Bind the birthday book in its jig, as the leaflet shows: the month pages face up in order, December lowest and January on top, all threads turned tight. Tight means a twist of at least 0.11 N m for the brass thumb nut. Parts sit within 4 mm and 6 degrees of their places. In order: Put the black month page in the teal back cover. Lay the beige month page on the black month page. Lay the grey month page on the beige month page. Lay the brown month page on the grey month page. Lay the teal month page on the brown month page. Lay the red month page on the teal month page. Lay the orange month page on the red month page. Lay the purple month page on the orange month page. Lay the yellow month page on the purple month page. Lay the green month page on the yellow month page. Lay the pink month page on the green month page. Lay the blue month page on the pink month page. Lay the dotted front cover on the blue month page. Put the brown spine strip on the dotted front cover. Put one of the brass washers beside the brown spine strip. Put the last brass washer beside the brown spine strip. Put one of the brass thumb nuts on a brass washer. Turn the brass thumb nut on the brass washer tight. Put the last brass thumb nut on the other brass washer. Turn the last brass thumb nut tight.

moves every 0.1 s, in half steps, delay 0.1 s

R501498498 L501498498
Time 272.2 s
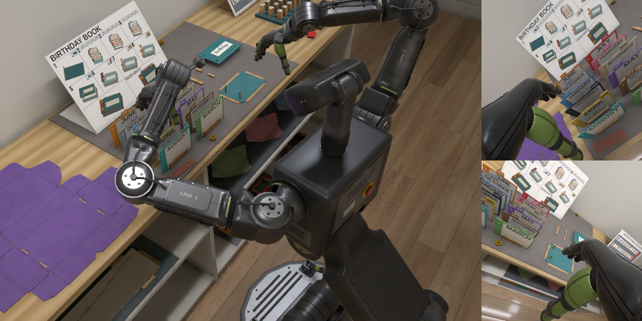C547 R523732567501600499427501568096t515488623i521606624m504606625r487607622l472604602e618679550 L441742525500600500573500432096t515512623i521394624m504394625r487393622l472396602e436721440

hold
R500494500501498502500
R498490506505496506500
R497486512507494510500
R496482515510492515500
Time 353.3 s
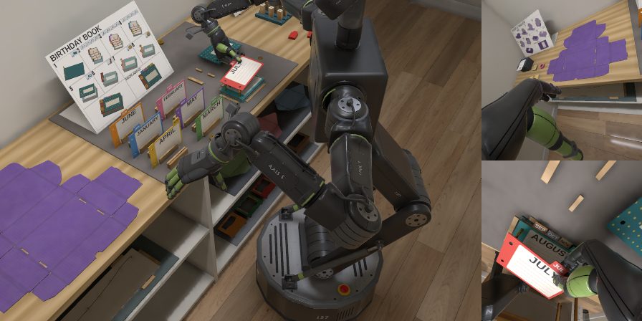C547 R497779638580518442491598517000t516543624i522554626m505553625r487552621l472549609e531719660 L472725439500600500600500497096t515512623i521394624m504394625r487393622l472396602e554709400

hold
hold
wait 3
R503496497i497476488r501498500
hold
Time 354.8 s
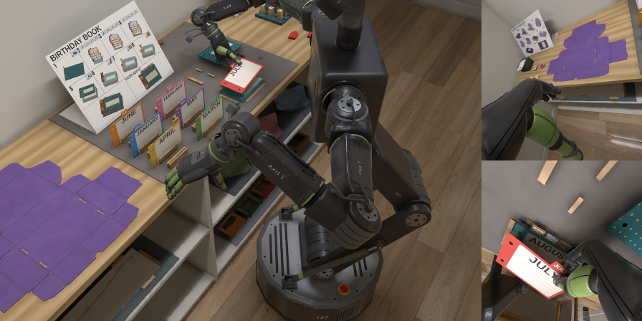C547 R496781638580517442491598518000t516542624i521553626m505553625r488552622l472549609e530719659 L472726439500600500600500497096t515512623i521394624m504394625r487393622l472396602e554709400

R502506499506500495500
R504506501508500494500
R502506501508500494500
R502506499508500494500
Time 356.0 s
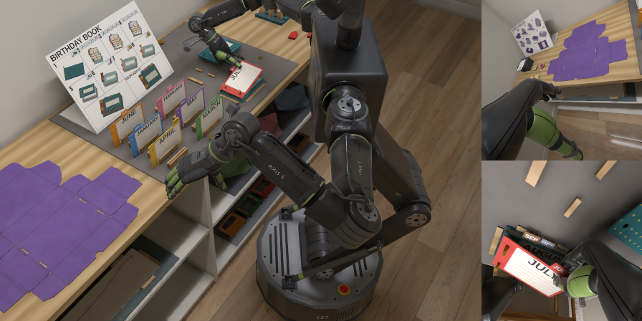C547 R496784637582519446502594535000t515540624i522552626m504553625r488553622l472549609e526720657 L472726439500600500600500497096t515512623i521394624m504394625r487393622l472396602e554709400

R504490501520500510500t500497500i500506501m500504500r500504500l499505500
R512492510516500515500t500493499i500512500m500509500r500507500l499514501
R520494518513500514500t500492500i500509500m500508500r500507499l500511500
R522496523509500513500t500494500i499504499m500505500r500506499
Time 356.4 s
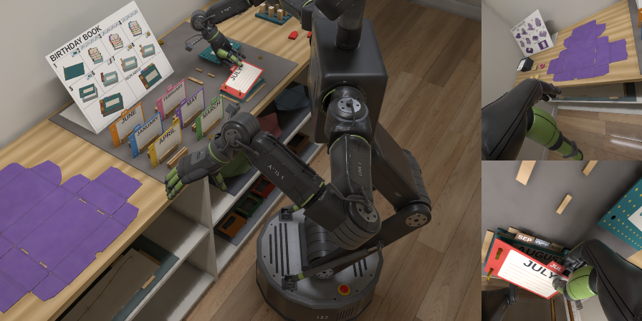C547 R499784639579533449494588547012t515534624i522562626m504561625r488560622l471560610e532716660 L472725439500600500600500497096t515512623i521394624m504394625r487393622l472396602e554709400

R524496526509500511500t500498500r500503499l501504499
R527498531506500508500r500501500l501503500
R528496533505500506500
R522482531507500512500
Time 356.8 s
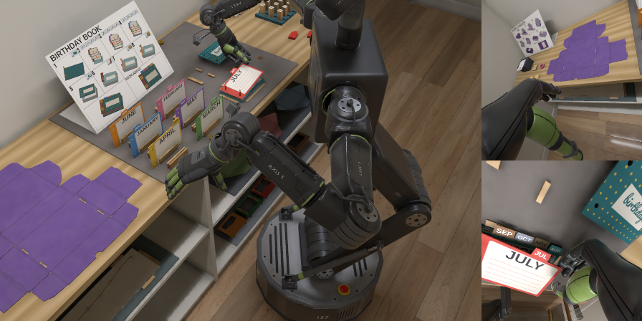C547 R504784646577540450488585551015t515532624i521562626m504562625r488563621l473564609e540714664 L472725439500600500600500497096t515512623i521394624m504394625r487393622l472396602e554709400

R516468525510498524500
R501452511515496536500
R484442491519494543500
R450438463519492543500
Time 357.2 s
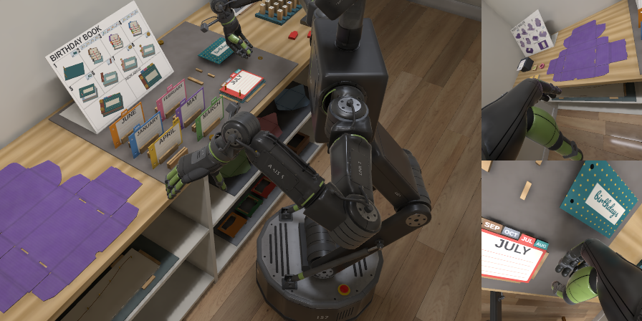C547 R503775648565563458467574559015t515532624i521562626m504562625r488563621l473565609e554712667 L472725440500600500600500497096t515512623i521394624m504394625r487393622l472396602e554709400

R424440440519490537500
R406444429516490532500
R403446424514492529500e428474481
R403446424514492529500
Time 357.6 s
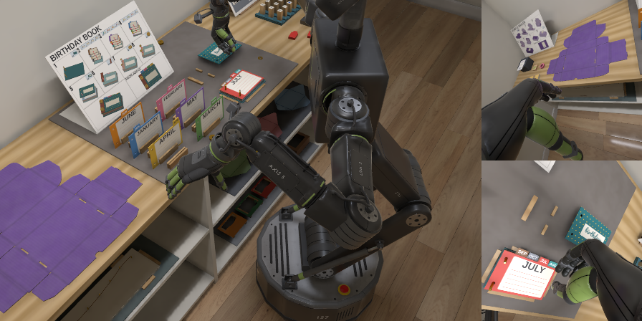C547 R484764634549582471446554564015t515532624i521562626m504562625r488563621l473565609e544708665 L472725439500600500600500497096t515512623i521394624m504394625r487393622l472396602e554709400

R407448425516492532500
R408456421514492529500
R407462419514492529500
R406476414513492527500
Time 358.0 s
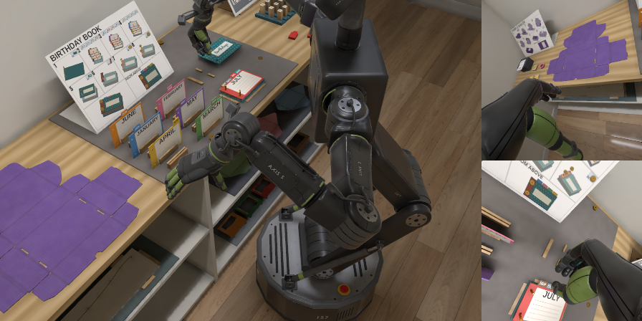C547 R462755618531594484432533565015t515532624i521562626m504562625r488563621l473565609e526703657 L472726439500600500600500497096t515512623i521394624m504394625r487393622l472396602e554709400

R407488412512492524500
R407498411510494522500
R410504409510494522500e418490418
R410508409511494520500
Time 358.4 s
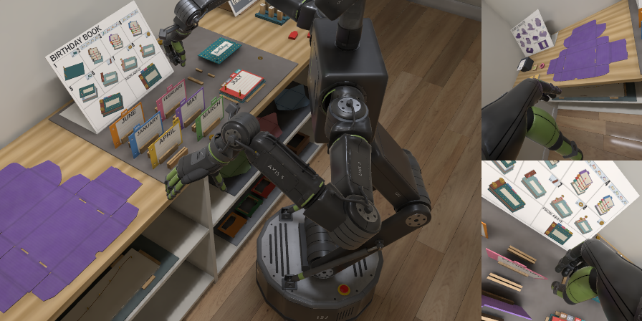C547 R441754598515599494424516563015t515532624i521562626m504562625r488563621l473565609e507700641 L471726439500600500600500497096t515512623i521394624m504394625r487393622l472396602e554709400

R410506409511494520500
R411510412510494522500
R411514414510494522500
R416534417508496521500
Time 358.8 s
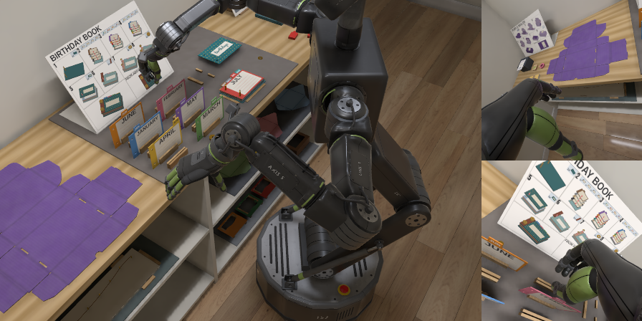C547 R420756578501600502420499560015t515532624i521562626m504562625r488563621l473565609e493701619 L472726439500600500600500497096t515512623i521394624m504394625r487393622l472396602e554708400

R425548428509496519500
R455536460507496512500
R486512490
R500500506
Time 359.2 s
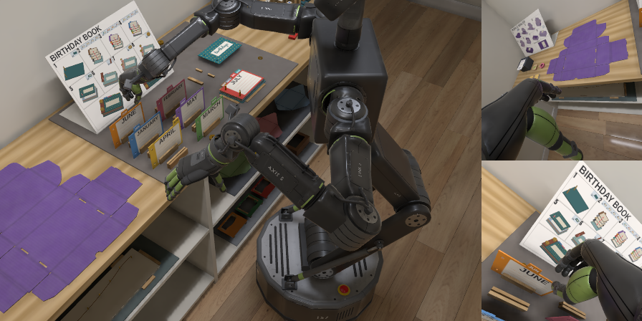C547 R409763568492599507419490558015t515532624i521562626m504562625r488563621l473565609e489706604 L471726439500600500600500497096t515512623i521394624m504394625r487393622l472396602e554708400

hold
hold
hold
hold
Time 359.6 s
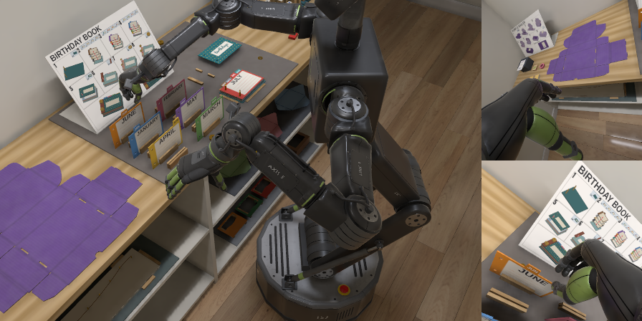C547 R409763568492599506419489558015t515532624i521562626m504562625r488563621l473565609e489707604 L472726439500600500600500497096t515512623i521394624m504394625r487393622l472396602e554708400

hold
R503500505
hold
hold
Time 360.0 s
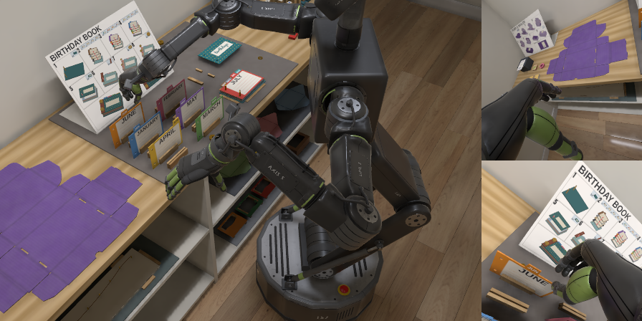C547 R409763568492599506419489558015t515532624i521562626m504562625r488563621l473565609e489707605 L472726439500600500600500497096t515512623i521394624m504394625r487393622l472396602e554708400

hold
R502512499
R501526498
R502534499
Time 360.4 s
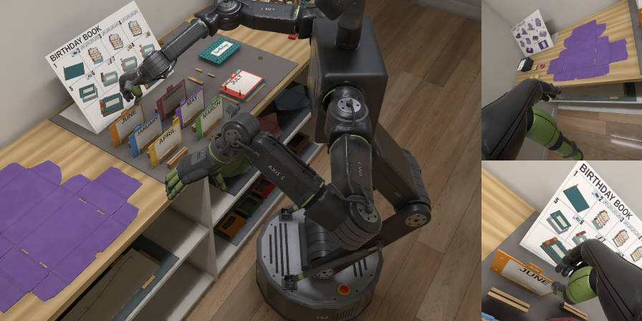C547 R409767568492599506419489558015t515532624i521562626m504562625r488563621l473565609e488708604 L472726439500600500600500497096t515512623i521394624m504394625r487393622l472396602e554708400

R502532501
R502532501
R501530502
R503518503
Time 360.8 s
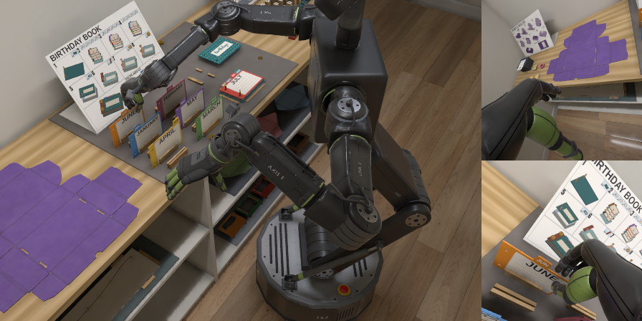C547 R409774568492599506419489558015t515532624i521562626m504562625r488563621l473565609e488712603 L472726439500600500600500497096t515512623i521394624m504394625r487393622l472396602e554708400

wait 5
R502496501
hold
hold
hold
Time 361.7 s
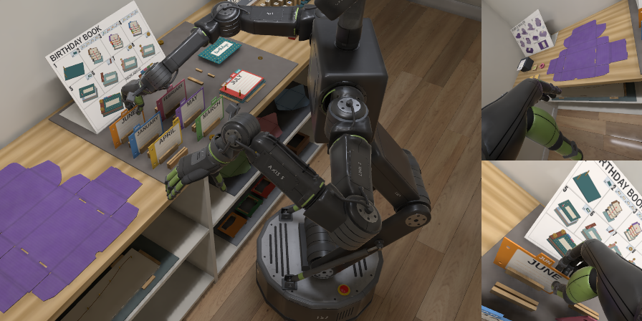C547 R409775568492599506419489558015t515532624i521562626m504562625r488563621l473565609e488712603 L472726439500600500600500497096t515512623i521394624m504394625r487393622l472396602e554708400

Rt500504500i500494500m500495500r500495500l500495500
hold
Ri500494500m500495500r500495500l500495500
Rt500503501i500493500m500495500r500495500l500495500
Rt500503501i500494500m500495500r500495500l500495500
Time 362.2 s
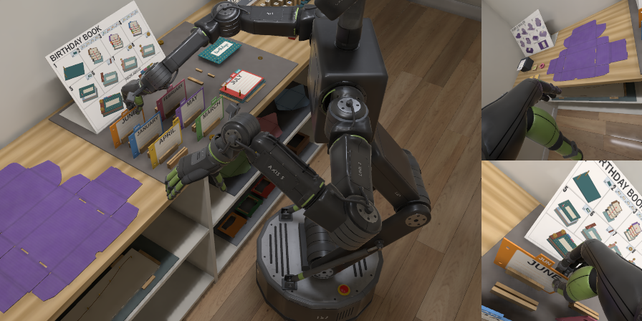C547 R409775568492599506419489558005t515536624i521556626m504557625r488557622l473559609e488712603 L472726439500600500600500497096t515512623i521394624m504394625r487393622l472396602e554708400

Rt500504500m500495500r500495500l500495500
R503498503t500506500i500498499m499500500r500499500l500496500
Rt500505498i500494498m500499499r500499499l500494500
Rt501517493i499487495m500496497r500497499
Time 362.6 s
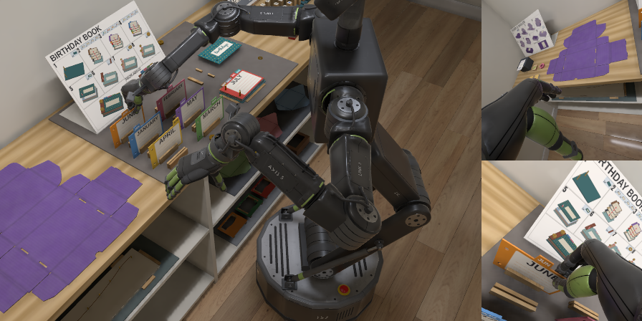C547 R409775568491599506419489558000t515540625i521554626m504555626r487555622l472553609e488712603 L471726439500600500600500497096t515512623i521394624m504394625r487393622l472396602e554708400

Rt503528486i498480491m501491495r501495498
R504488501t504532483i498477490m501490495
R504470501r501494498
R502440501500498500500i497478489
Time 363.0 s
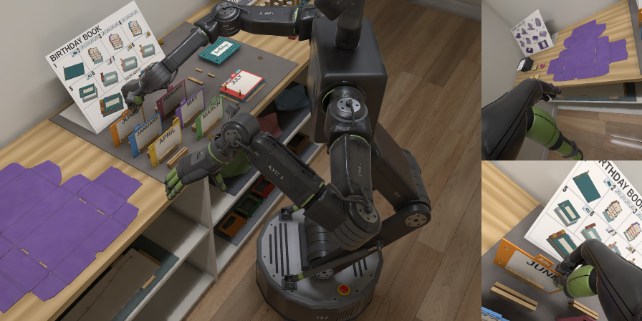C547 R409773568492599506419490558000t516541624i521552626m505553625r488553622l472549609e488711604 L471726439500600500600500497096t515512623i521394624m504394625r487393622l472396602e554708400

R504412501500494500500r500495498
R505394504498488499500t504532483i498479490
R506382508498484499500
R522396523492486491500i498477489
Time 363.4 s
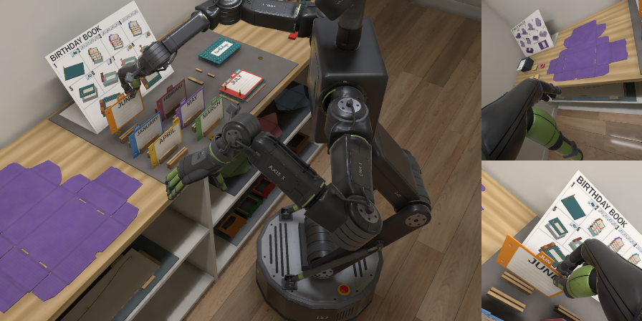C547 R410751568491599505415490551000t516542624i522553626m505552624r487551621l472549609e490700608 L472726439500600500600500497096t515512623i521394624m504394625r487393622l472396602e554708400

R554432551486492477500
R579466573479498465500
R591488583476502462500
R594498586476504460500
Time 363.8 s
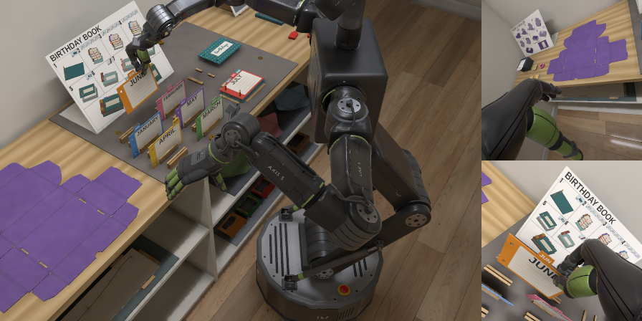C547 R425742581513599491414515549000t516542624i521553626m505552624r487551621l472549609e498695626 L472726439500600500600500497096t515512623i521394624m504394625r487393622l472396602e554708400

R594500584477504458500
R594502584475504457500
R594504584475504457500
R596504584477506458500i498476488
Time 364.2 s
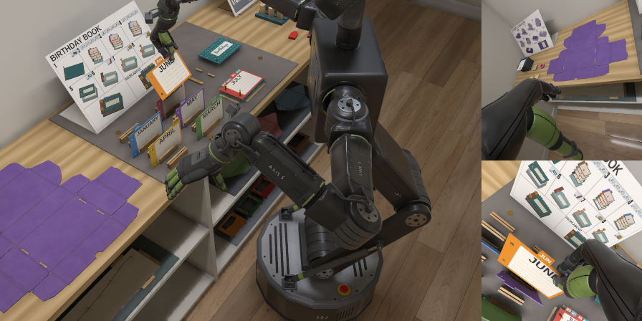C547 R446742598541588474425548545000t516542624i521553626m505552624r487551621l472549609e509698642 L472726439500600500600500497096t515512623i521394624m504394625r487393622l472396602e554708400

R596504584477506458500
R594504584476504460500
R596506584476504460500
R595516582477504458500
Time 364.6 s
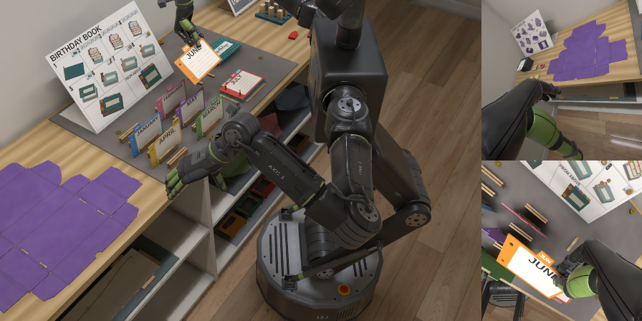C547 R467742615562566459445575537000t516542624i521553626m505552624r487551621l472549609e521703654 L472726439500600500600500497096t515512623i521394624m504394625r487393622l472396602e554708400

R594532579477504458500
R586556571478504460500m499493497
R573582559479504465500
R561600547482504470500
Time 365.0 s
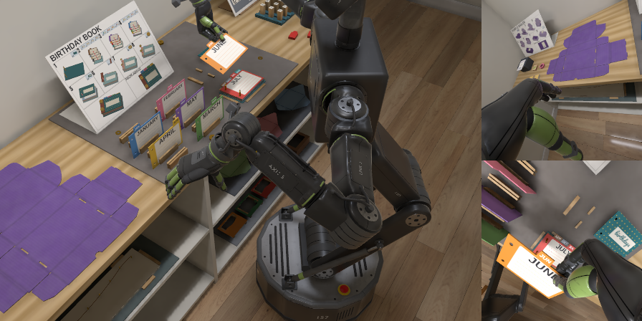C547 R485752630576538447470592524000t516542624i521553626m504552625r487551621l472549609e531710660 L472725439500600500600500497096t515512623i521394624m504394625r487393622l472396602e554708400

R555608539485504473500e513536506
R547600530488502478500e502530501
R537578523490500483500
R525550515495500490500
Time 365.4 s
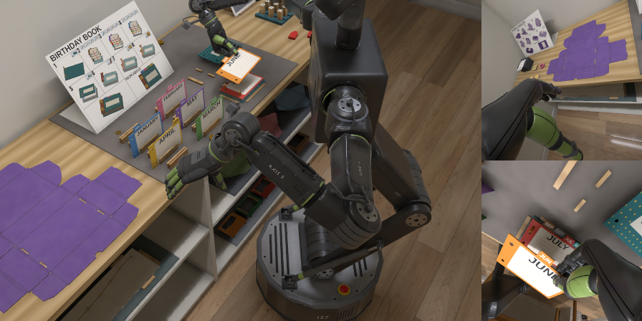C547 R495773637580519443487598514000t516542624i521553626m504552625r487551621l472549609e533718661 L472726440500600500600500497096t515512623i521394624m504394625r487393622l472396602e554709400

R512520508
R504502501
Rt502531484i497475488
hold
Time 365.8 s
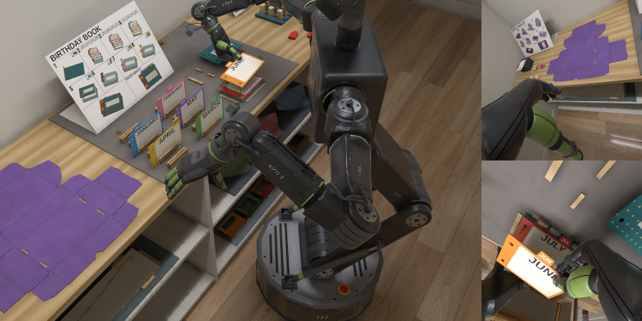C547 R497775638580517443489598514000t516542624i521553626m504552625r487551621l472549609e533719660 L472725439500600500600500497096t515512623i521394624m504394625r487393622l472396602e554709400

hold
hold
R501500498
hold
R501498498
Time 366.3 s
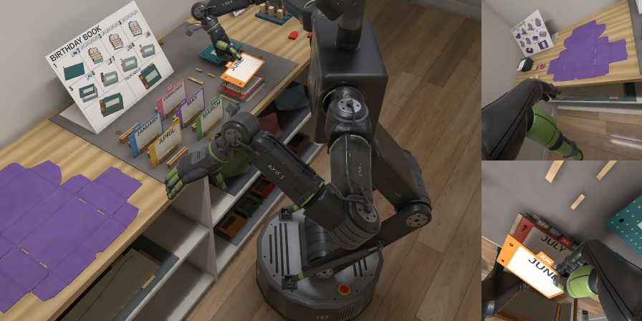C547 R496775638580517443489598514000t516542624i521553626m504552625r487551621l472549609e532719660 L472725439500600500600500497096t515512623i521394624m504394625r487393622l472396602e554709400

hold
hold
R502508499501502496500
R501516498502502492500
R500520500502500492500
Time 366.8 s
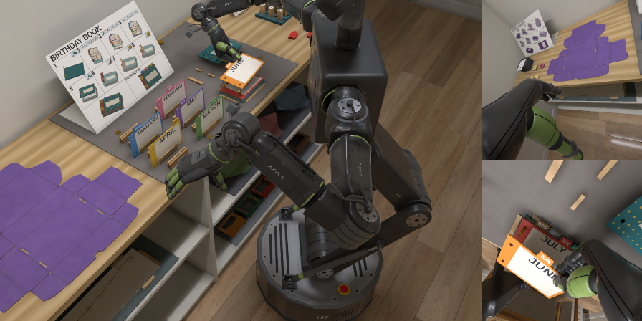C547 R496777638580515442492599515000t516542624i521553626m504552625r487551621l472549609e531720660 L472725439500600500600500497096t515512623i521394624m504394625r487393622l472396602e554709400

R500520500502500492500
R502512499
R502502499
Ri497475487r501498500
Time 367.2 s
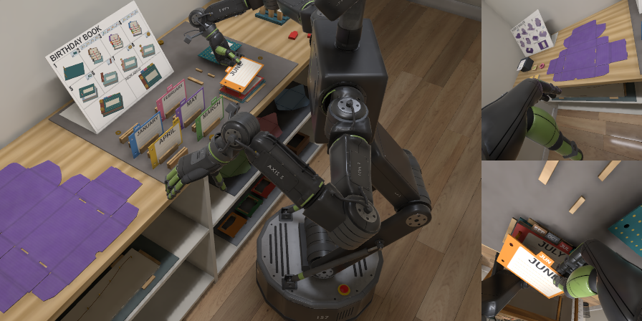C547 R496780638581513442495599516000t516542624i521553626m504552625r487551621l472549609e529721658 L471726439500600500600500497096t515512623i521394624m504394625r487393622l472396602e554709400

hold
hold
R502500501
R500502500
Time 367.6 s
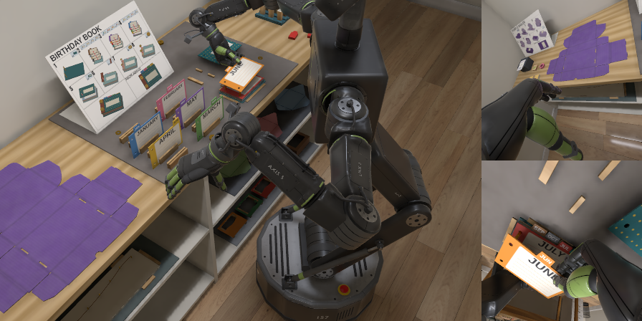C547 R496780638581513442495599516000t516541624i521552626m504552625r488551622l472549609e529721658 L472725439500600500600500497096t515512623i521394624m504394625r487393622l472396602e554709400

R500504500
R502506501
R504506501
R504506499502500499500
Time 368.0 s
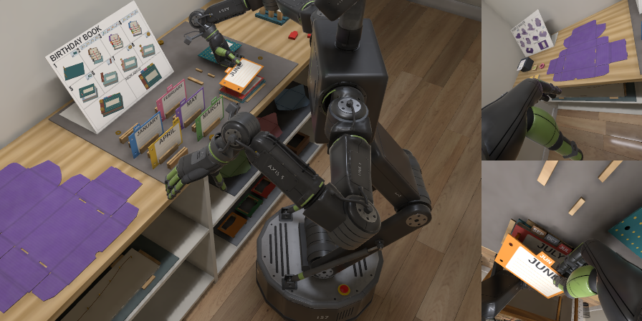C547 R496782638581513442495599516000t516541624i521552626m504552625r488551622l472549609e528722658 L472726439500600500600500497096t515512623i521394624m504394625r487393622l472396602e554709400

R502504499505500497500
R502504499507500496500t501531484r500496498
R502504501508500494500
R502504499508500494500
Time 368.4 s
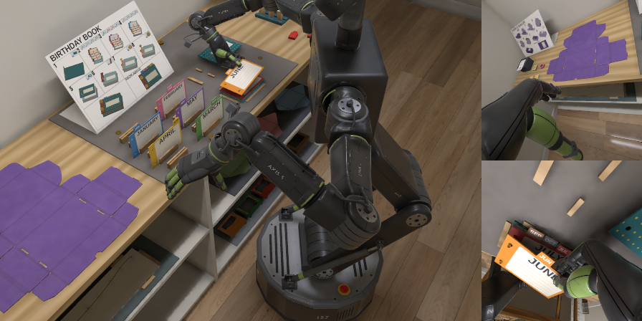C547 R496783638581513443498598520000t515541624i521552626m504552625r487551622l472549609e527722657 L472726439500600500600500497096t515512623i521394624m504394625r487393622l472396602e554709400

R502504499508500494500
R502504499508500494500
hold
hold
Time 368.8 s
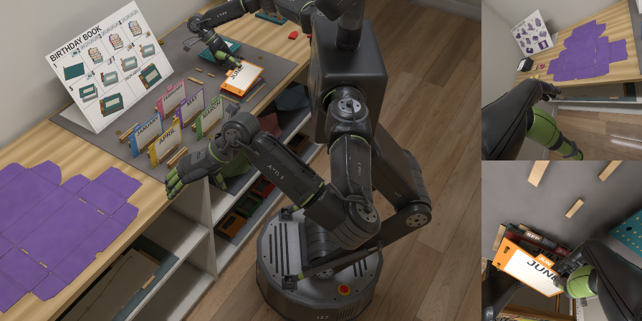C547 R496784637582513444502597525000t515541624i521551626m504552625r487552622l472549609e526723656 L472726439500600500600500497096t515512623i521394624m504394625r487393622l472396602e554709400

R502498499502500501500
hold
hold
R500498500500496500500
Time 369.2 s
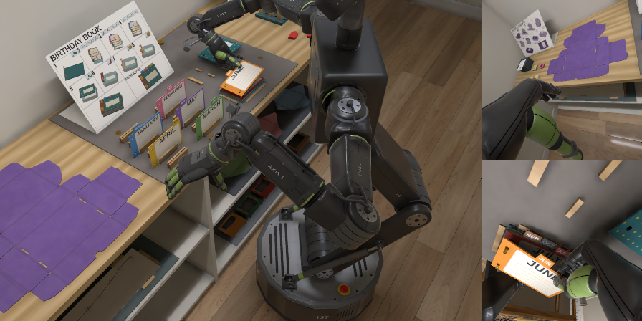C547 R496784637582514444502597526000t515541624i521551626m504552625r487552622l472549609e526723656 L472725439500600500600500497096t515512623i521394624m504394625r487393622l472396602e554709400

R500498500500494500500
R500498500505496497500
R502498501507498496500
R502498501507500496500
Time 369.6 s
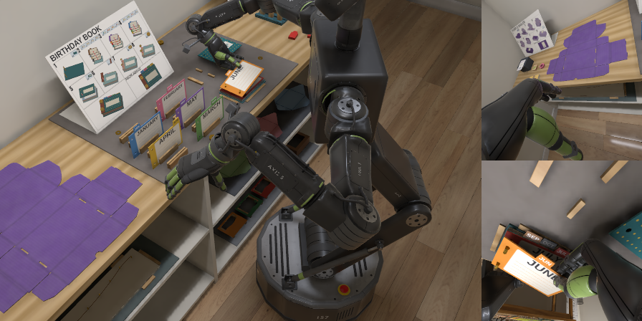C547 R496784637584514447502596528000t515541624i521551626m504552625r487553622l472549609e524723656 L471726439500600500600500497096t515512623i521394624m504394625r487393622l472396602e554709400

R501500498508500494500
R501500498508500494500
R501498498508500494500t503531484r501494497
R502498501
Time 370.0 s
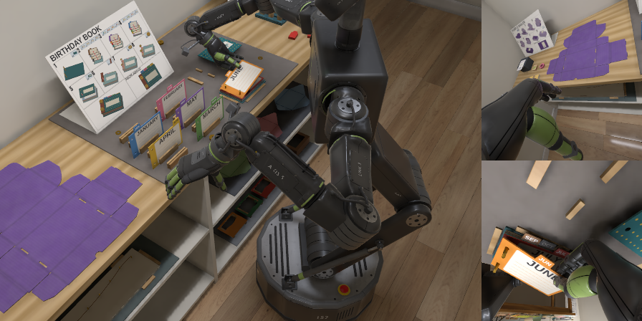C547 R496784637584513447506594534000t515541624i521551626m503552625r487553622l472549609e523723654 L472726439500600500600500497096t515512623i521394624m504394625r487393622l472396602e554709400

hold
hold
R502496501508500500500t501517493i498488495m501497498r501497499
R502494501518500503500t499500500i499500500m500499500r500499500
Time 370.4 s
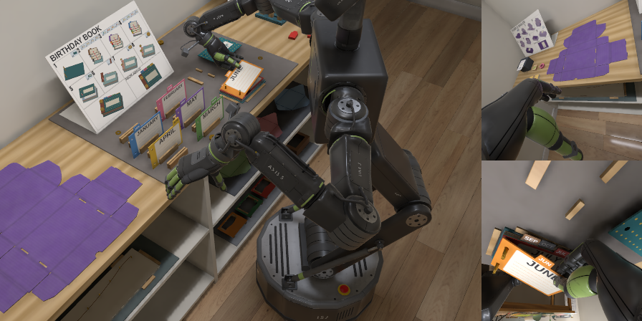C547 R496784637584514448507593536000t515541624i521551626m504552625r487553622l472549609e523723654 L472726439500600500600500497096t515512623i521394624m504394625r487393622l472396602e554709400

R505492504518500509500t500498500i500502500m500502500r500502500l500502500
R508492507515500513500t500496500i501507501m499504500r500504500l500504500
R514494515513500514500t500493499i501512499m500509500r499513501l499514501
R521494521511500514500t500492500m500508500r500509499l499512500
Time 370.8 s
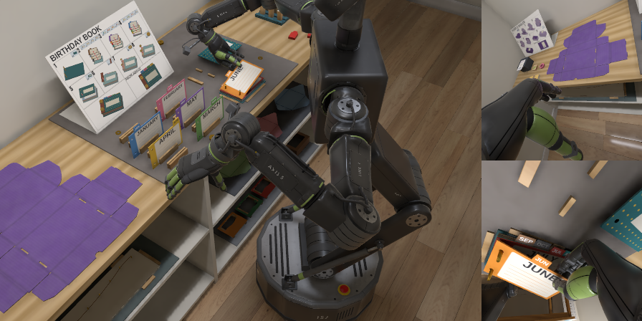C547 R497784639582527450499588547006t515536624i521557626m503557625r487558623l472554609e528719658 L472726439500600500600500497096t515512623i521394624m504394625r487393622l472396602e554709400

R524494526509500513500t500496500i500505499r501505499l500508500
R525496528507500510500r501499499l501504499
R527498531505500506500
R528494533503500503500r500499500
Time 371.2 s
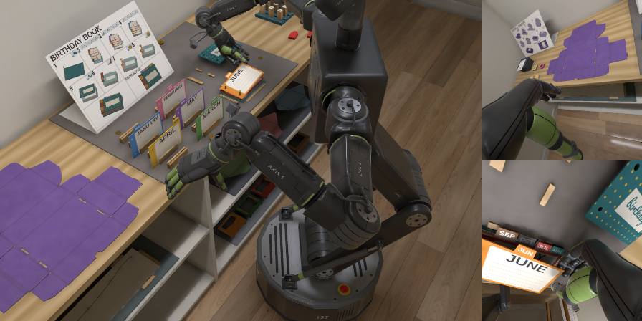C547 R502783645580536452493585552016t515532624i521562625m503562625r487563622l472563609e536717662 L472725439500600500600500497096t515512623i521394624m504394625r487393622l472396602e554709400

R521478529508500515500
R509462519515498527500
R496448499520496537500
R481440478523496542500
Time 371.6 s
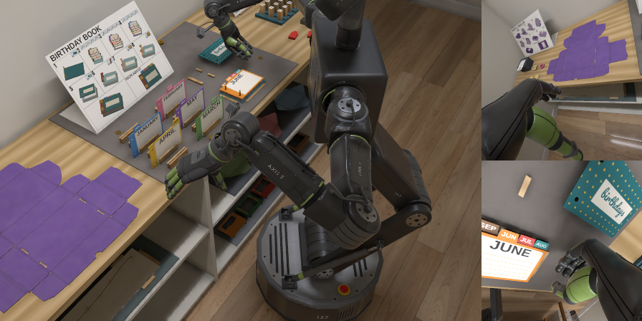C547 R504777649572554457477577560015t515532624i521562625m503562625r487563622l473564609e548714666 L472725440500600500600500497096t515512623i521394624m504394625r487393622l472396602e554709400

R462438445520494539500
R445442415517490536500e477482493
R435444402515488534500e451480488
R433446399513490533500e437480482
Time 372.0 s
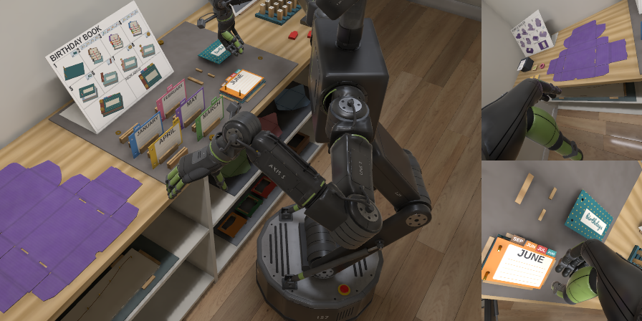C547 R492765633555578471453558567015t515532624i521562625m503562625r487563622l473564609e546710666 L472725439500600500600500497096t515512623i521394624m504394625r487393622l472396602e554708400

R438448399513490533500e428480475
R440450399515488534500
R438464399517488536500
R438480399517486540500
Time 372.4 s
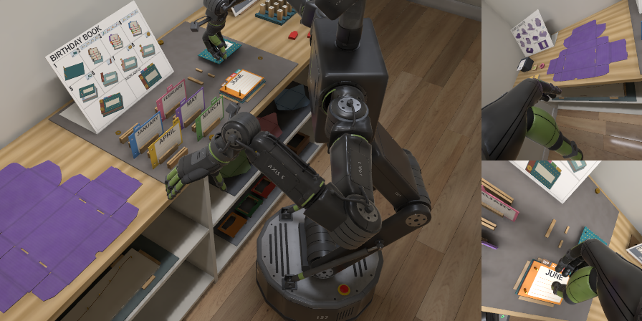C547 R478756612535593485435535567015t515532624i521562625m503562625r487563622l473564609e529705659 L472725439500600500600500497096t515512623i521394624m504394625r487393622l472396602e554709400

R445502403517486542500
R451520411518486545500
R454532416518484545500
R460536424517486542500
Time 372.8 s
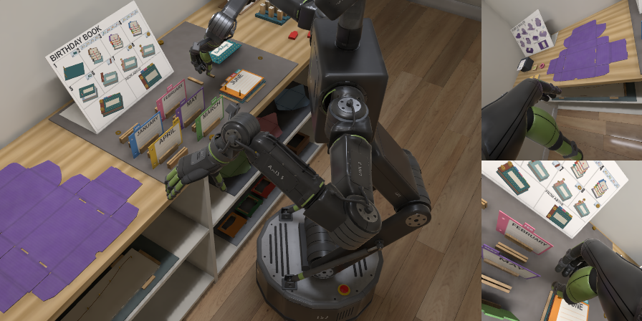C547 R465760592504600501421502562015t515532624i521562625m503562625r487563622l473564609e512706647 L472726439500600500600500497096t515512623i521394624m504394625r487393622l472396602e554709400

R476524453511492526500
hold
R501500502499500502500
hold
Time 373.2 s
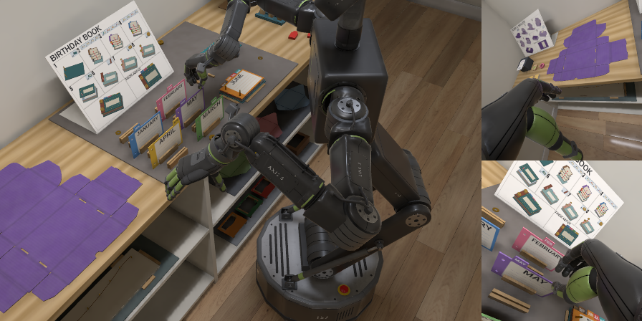C547 R461763586492599506420490559015t515532624i521562625m503562625r487563622l473564609e507708641 L472726439500600500600500497096t515512623i521394624m504394625r487393622l472396602e554709400

R503500503
R503512503
R504528501
R502534501e495510494
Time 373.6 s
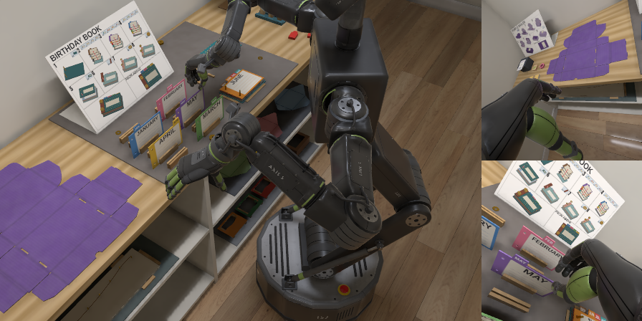C547 R461766586492599506420490559015t515532624i521562625m503562625r487563622l473564609e507710641 L472726439500600500600500497096t515512623i521394624m504394625r487393622l472396602e554709400

R501534502
R501532502
R502530501
R504518501
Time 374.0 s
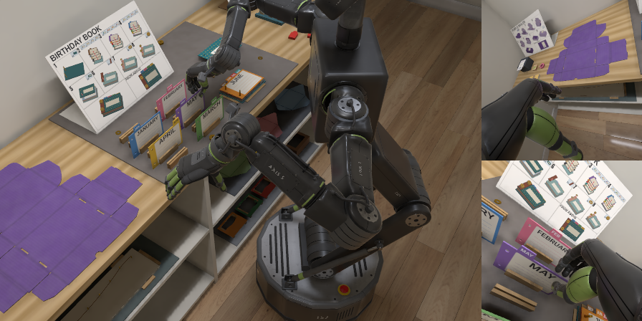C547 R461774586492599506420490559015t515532624i521562625m503562625r487562622l473564609e506713641 L472726439500600500600500497096t515512623i521394624m504394625r487393622l472396602e554708400

R503506503
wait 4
R501498502
hold
hold
Rt500504500i500496500m501495500r500494500l500496500
